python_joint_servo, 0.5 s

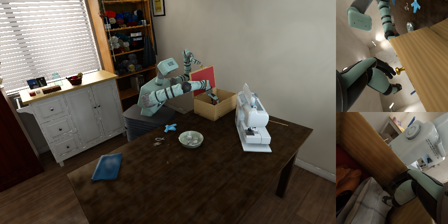R joints 134 12 -99 67 115 -101 141, 600 119 99, 0 0 -100, 90 -45 0, 26, tips 13 20 104, 18 59 105, 3 59 105. L joints 38 80 63 121 145 -99 -26, 402 334 416, 93 -7 -36, 3 99 -13, 25, tips 13 -21 104, 18 -58 105, 4 -58 105. Torso joints 80. Base. Camera 859 -1364 845, -39 79 -47, 91 40 -8
right.servo_j([2.338, 0.206, -1.725, 1.163, 1.998, -1.770, 2.461])
right.gripper.move(0.026)
right.move_thumb(0.013, 0.020, 0.104)
right.move_index(0.018, 0.059, 0.105)
right.move_middle(0.003, 0.059, 0.105)
left.servo_j([0.671, 1.403, 1.099, 2.120, 2.534, -1.734, -0.461])
left.gripper.move(0.025)
left.move_thumb(0.013, -0.021, 0.104)
left.move_index(0.018, -0.058, 0.105)
left.move_middle(0.004, -0.058, 0.105)
torso.move(0.080)
base.move(0.000, 0.000, 0.000)

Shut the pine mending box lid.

right.servo_j([2.392, 0.300, -1.588, 1.145, 2.259, -1.865, 2.342])
right.move_thumb(0.013, 0.019, 0.104)
